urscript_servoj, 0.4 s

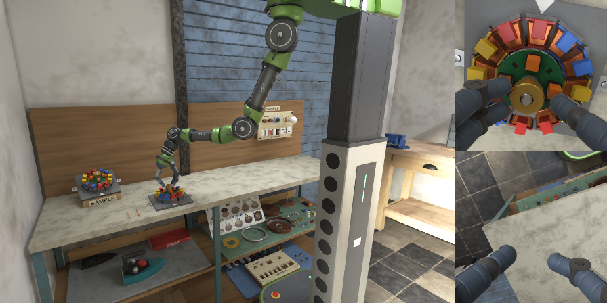R joints 43 -7 138 -35 -106 -137, 268 -477 319, 0 0 -100, 24 97 0, 66, tips 0 -21 146, 12 104 128, -12 21 147. L joints 43 16 71 -31 -66 -121, 429 608 92, 0 -5 -100, -8 100 -5, 33, tips 0 25 145, 12 -25 147, -12 -25 147. Torso joints 801. Base. Camera -700 905 519, 85 -48 -23, -49 -87 -1
servoj([0.7517, -0.1171, 2.4032, -0.6174, -1.8434, -2.3826]) # right
rq_move(121) # right
set_thumb([0.000, -0.021, 0.146]) # right
set_index([0.012, 0.104, 0.128]) # right
set_middle([-0.012, 0.021, 0.147]) # right
servoj([0.7501, 0.2854, 1.2354, -0.5417, -1.1443, -2.1094]) # left
rq_move(189) # left
set_thumb([0.000, 0.025, 0.145]) # left
set_index([0.012, -0.025, 0.147]) # left
set_middle([-0.012, -0.025, 0.147]) # left
set_torso([0.801])
set_base([0.000, 0.000, 0.0000])

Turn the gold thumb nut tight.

servoj([0.7525, -0.1175, 2.4042, -0.6169, -1.8434, -2.3832]) # right
rq_move(122) # right
servoj([0.7351, 0.4756, 0.9532, -0.5881, -1.7115, -1.1374]) # left
rq_move(187) # left
set_index([0.012, -0.024, 0.146]) # left
set_middle([-0.012, -0.025, 0.146]) # left
set_base([0.000, 0.000, -0.0004])
